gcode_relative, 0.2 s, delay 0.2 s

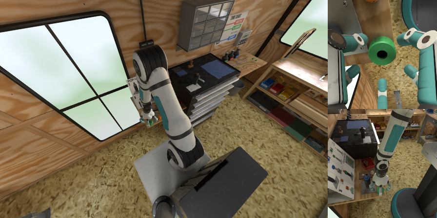R 472 -13 61, 0 0 -100, -39 92 0, 83, tips 0 -49 147, 47 -15 146, 29 40 147, -29 40 147, -48 -16 147. Camera 2 147 912, 48 -32 -82, -55 -83 0

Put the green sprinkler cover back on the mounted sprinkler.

G91 G1 X0.7 Y-0.3 Z-15.2 A0.0 B0.0 C0.0 S72.4
M100 (thumb) 0.0 1.6 0.0
M100 (index) -1.5 0.5 0.0
M100 (middle) -1.0 -1.5 0.0
M100 (ring) 1.0 -1.5 0.0
M100 (little) 1.5 0.5 0.0
